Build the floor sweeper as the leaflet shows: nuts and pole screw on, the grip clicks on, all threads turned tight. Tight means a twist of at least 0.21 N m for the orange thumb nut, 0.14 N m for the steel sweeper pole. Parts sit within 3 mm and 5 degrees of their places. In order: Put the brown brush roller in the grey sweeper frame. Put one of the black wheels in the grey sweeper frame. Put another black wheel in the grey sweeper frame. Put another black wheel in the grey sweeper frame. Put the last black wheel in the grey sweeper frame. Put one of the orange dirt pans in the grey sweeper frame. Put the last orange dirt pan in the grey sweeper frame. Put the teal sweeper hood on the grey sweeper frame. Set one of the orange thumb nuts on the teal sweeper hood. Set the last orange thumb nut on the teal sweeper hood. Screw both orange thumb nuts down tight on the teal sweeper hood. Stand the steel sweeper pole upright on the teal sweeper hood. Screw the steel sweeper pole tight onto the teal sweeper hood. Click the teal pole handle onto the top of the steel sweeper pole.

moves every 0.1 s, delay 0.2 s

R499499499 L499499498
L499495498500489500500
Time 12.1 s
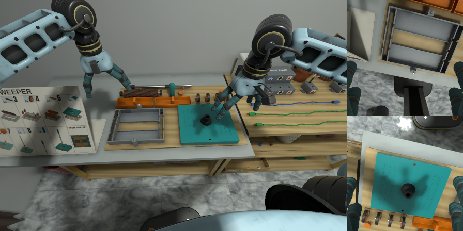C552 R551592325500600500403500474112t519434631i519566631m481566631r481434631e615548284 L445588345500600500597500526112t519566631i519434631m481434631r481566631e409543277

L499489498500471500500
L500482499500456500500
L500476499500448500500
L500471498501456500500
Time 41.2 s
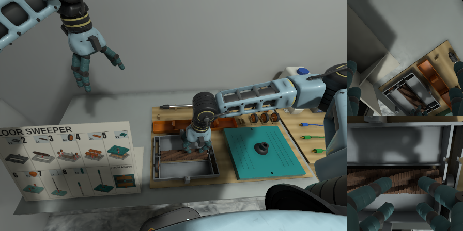C552 R522634312498600495600502506030t519477631i519523631m481523631r481477631e595555306 L444573345500600500557500582112t519566631i519434631m481434631r481566631e412536277

R568497533498500499500
R568497533498500499500
R568497533498500499500
R569497533498500498500
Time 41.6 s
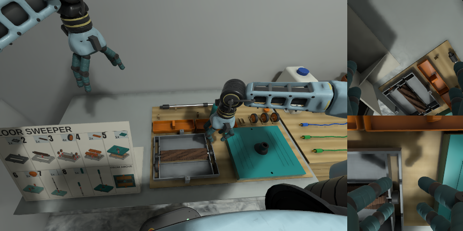C552 R548633325499600492600502506030t519477631i519523631m481523631r481477631e609555292 L444573345500600500557500582112t519566631i519434631m481434631r481566631e412536277

R569497533498500498500
R568498533498500499500
R567498532498500499500
R564499531498500499500
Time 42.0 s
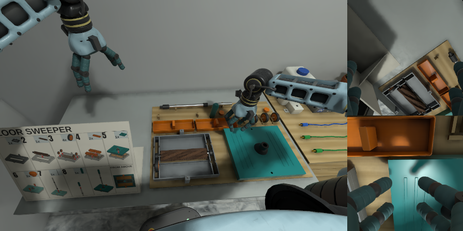C552 R571633337499599489600501506030t519477631i519523631m481523631r481477631e615555284 L444573345500600500557500582112t519566631i519434631m481434631r481566631e412536277

R559500528498499498500e494498511
R552503526e492498515
R543508521499500498500
R533512516
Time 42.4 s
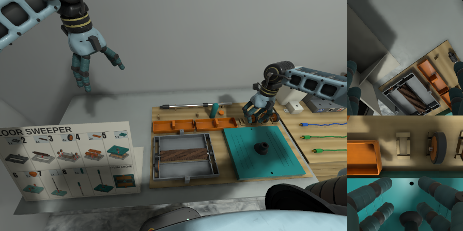C552 R593633347499599486600502506030t519477631i519523631m481523631r481477631e615556284 L444573345500600500557500582112t519566631i519434631m481434631r481566631e412536277

R520509509
R509505504
hold
hold
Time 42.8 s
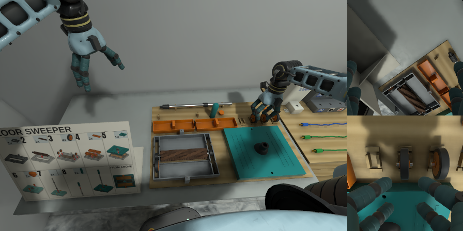C552 R603636352500599484600501506030t519477631i519523631m481523631r481477631e612556288 L444573345500600500557500582112t519566631i519434631m481434631r481566631e412536277

hold
hold
hold
hold
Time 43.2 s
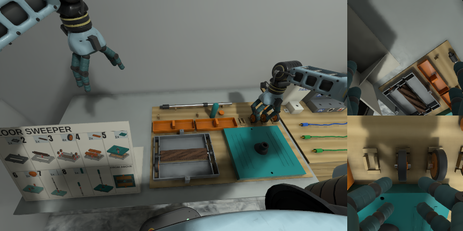C552 R604636353501599485600500506030t519477631i519523631m481523631r481477631e612556289 L444573345500600500557500582112t519566631i519434631m481434631r481566631e412536277

hold
R498498499
hold
hold
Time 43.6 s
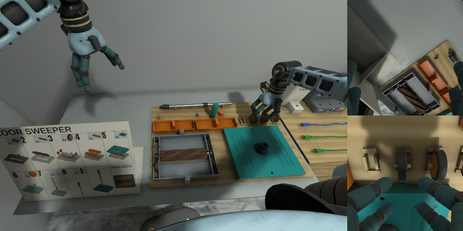C552 R604636352501599485600500506030t519477631i519523631m481523631r481477631e612556289 L444573345500600500557500582112t519566631i519434631m481434631r481566631e412536277

hold
R499505498t500504500i500495500m500495500r500505500
R499511498
R499514498t500504500i500495500m500495500r500505500
R499513499t500504500i500495500m500495500r500505500
